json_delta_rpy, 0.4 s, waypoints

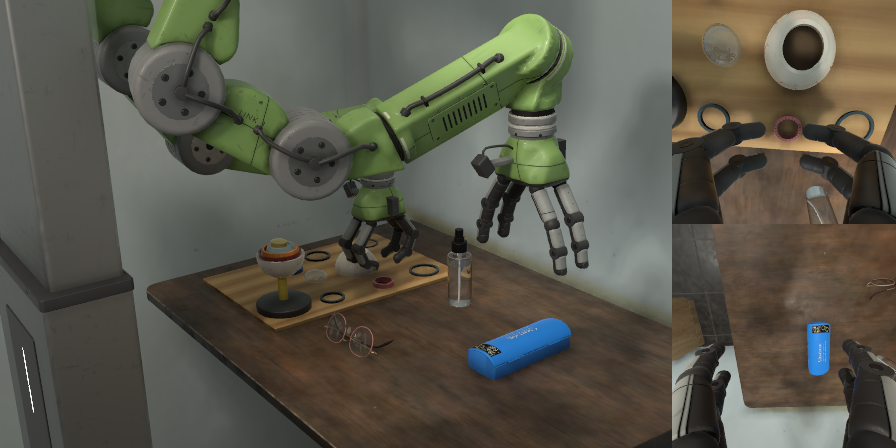R 420 -298 228, 0 0 -100, 0 100 0, 126, tips 18 -74 147, 18 74 147, -18 74 147, -18 -74 147. L 479 153 48, -1 1 -100, 100 7 -1, 35, tips 18 25 130, 18 -26 131, -18 -25 131, -18 25 130. Base. Camera -396 -1189 679, 48 82 -33, 85 -52 -5

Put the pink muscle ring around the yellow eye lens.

{"right": {"position": {"x": -0.4, "y": 0.1, "z": 0.1}}, "left": {"position": {"x": 5.8, "y": -0.1, "z": -5.2}, "rotation": {"roll": -0.1, "pitch": -0.6, "yaw": 0.1}, "index": {"index_x": 0.0, "index_y": -0.2, "index_z": -0.1}, "middle": {"middle_x": 0.0, "middle_y": -0.1, "middle_z": -0.1}, "ring": {"ring_x": 0.0, "ring_y": -0.3, "ring_z": -0.8}}, "base": {"forward": -0.1, "left": 0.1, "turn_left": 0.0}}
